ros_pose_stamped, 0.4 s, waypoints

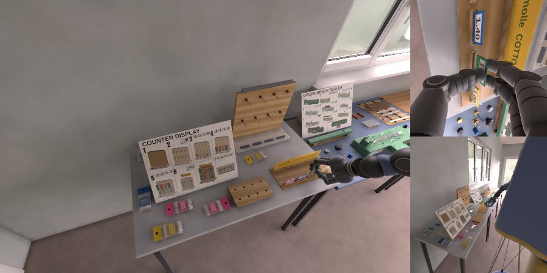R 607 -598 838, 51 13 -85, 83 20 53, 0, tips 0 0 170, 15 19 180, -15 19 180. Base. Camera 135 -17 1596, 71 -5 -70, -8 -100 -1
pose: {position: {x: 0.6067, y: -0.5982, z: 0.8384}, orientation: {x: 0.596, y: 0.755, z: 0.216, w: 0.168}}
gripper: {position: 0.0000}
thumb: {thumb_x: 0.0000, thumb_y: -0.0002, thumb_z: 0.1703}
index: {index_x: 0.0152, index_y: 0.0194, index_z: 0.1803}
middle: {middle_x: -0.0152, middle_y: 0.0195, middle_z: 0.1799}
base: {forward: 0.0000, left: 0.0000, turn_left: 0.000}

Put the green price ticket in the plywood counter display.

pose: {position: {x: 0.6555, y: -0.5649, z: 0.9046}, orientation: {x: 0.595, y: 0.755, z: 0.214, w: 0.171}}
thumb: {thumb_x: 0.0000, thumb_y: 0.0028, thumb_z: 0.1704}
index: {index_x: 0.0152, index_y: 0.0159, index_z: 0.1793}
middle: {middle_x: -0.0152, middle_y: 0.0151, middle_z: 0.1784}
base: {forward: 0.0001, left: 0.0000, turn_left: 0.001}
